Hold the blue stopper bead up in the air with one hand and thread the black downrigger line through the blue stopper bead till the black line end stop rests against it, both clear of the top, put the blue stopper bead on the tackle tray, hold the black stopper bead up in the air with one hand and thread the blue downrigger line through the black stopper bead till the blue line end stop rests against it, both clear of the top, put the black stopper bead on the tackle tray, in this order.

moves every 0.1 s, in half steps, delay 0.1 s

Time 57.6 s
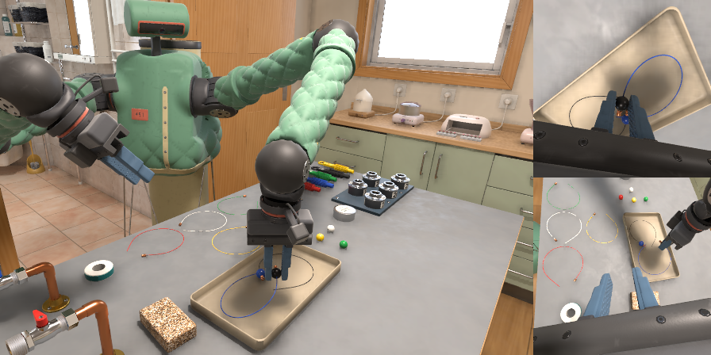C520 R449557397558575533576467444030e329556461 L510604389500600503400500493018e544497501

L510542514
L502530511
L499518509
hold
hold
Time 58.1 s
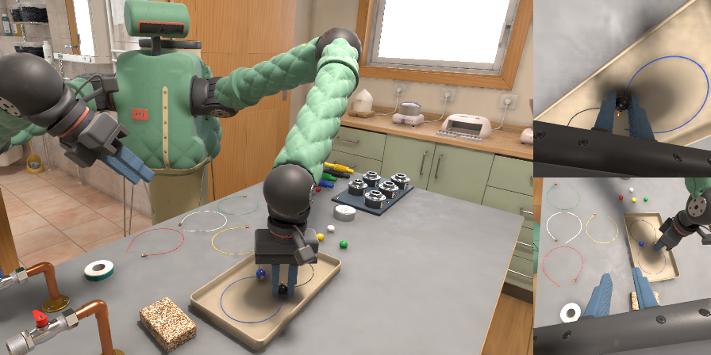C520 R449557397558575533576466444030e329556461 L512612391500600502400500493018e546500501

hold
L499496502500500500513
hold
hold
hold
L498484503
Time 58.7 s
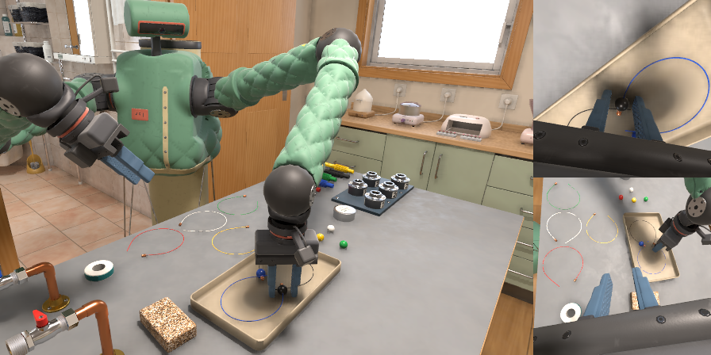C520 R449557397558575533576467444030e329556461 L512612391500600503400500493031e546500501

L498462503
L499436502
L499412502
L499396502
L498390503
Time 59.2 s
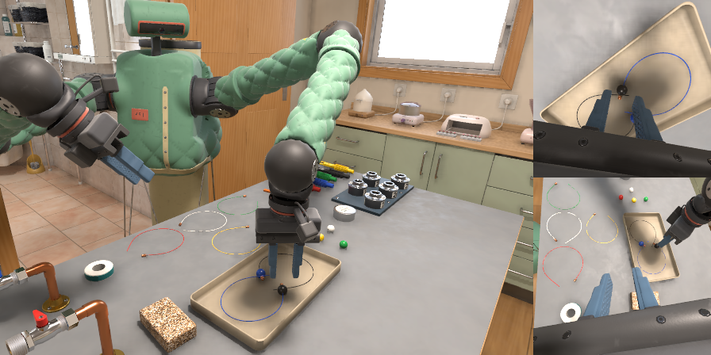C520 R449557397558575533576466444030e329556461 L512595391500600502400500493031e546494505

L498400503
L497424501
R499498502 L499452502
L499480502
hold
